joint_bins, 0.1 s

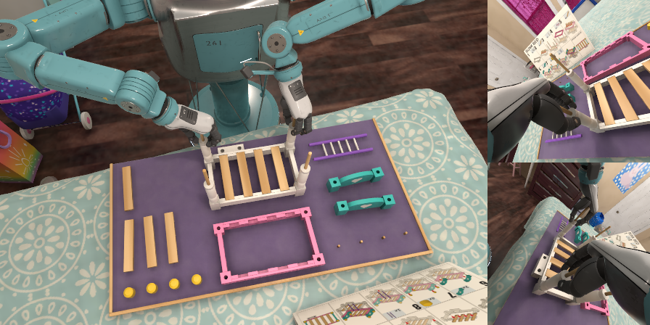R joints 129 52 -109 122 105 -45 -9, 478 -117 164, 0 -1 -100, 28 96 -1, 17, tips 15 31 124, 24 63 126, 7 63 125. L joints 141 25 -115 132 75 -85 128, 480 117 164, 0 1 -100, -92 -38 0, 17, tips 16 -31 124, 24 -62 126, 6 -64 125. Torso joints 122. Base. Camera 916 -65 876, -45 5 -89, 18 98 -3

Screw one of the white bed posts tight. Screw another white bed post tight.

134 126 124 139 97 123 183 7 128 128 128 128 128 128 128 128 128 128 142 127 133 117 144 99 5 128 128 128 128 128 128 128 128 128 128 128 128 128
